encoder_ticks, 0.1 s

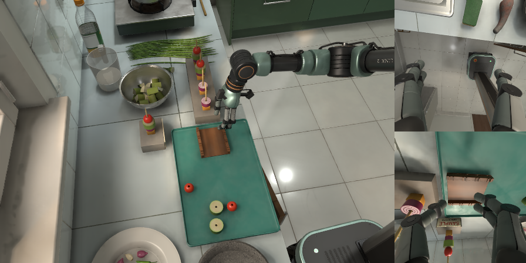R joints 11 48 85 53 -81 -97, 529 -497 98, 30 8 -95, -7 100 6, 51, tips 0 -35 145, 12 34 146, -12 33 147. L joints -21 136 122 -59 49 -61, 412 362 278, 0 0 -100, 0 -100 0, 126, tips 0 75 145, 12 -74 147, -12 -74 147. Torso joints 775. Base. Camera 734 153 1014, -10 -56 -82, -97 23 -3
2178,2589,3017,2647,1128,941,51,0,-35,145,12,34,146,-12,33,147,1810,3598,3435,1373,2603,1355,126,0,75,145,12,-74,147,-12,-74,147,775,0,0,2048

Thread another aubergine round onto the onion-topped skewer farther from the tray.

2200,2508,3055,2577,1090,929,51,0,-34,145,12,34,146,-12,33,147,1810,3597,3435,1372,2603,1355,126,0,75,145,12,-74,147,-12,-74,147,775,0,0,2048
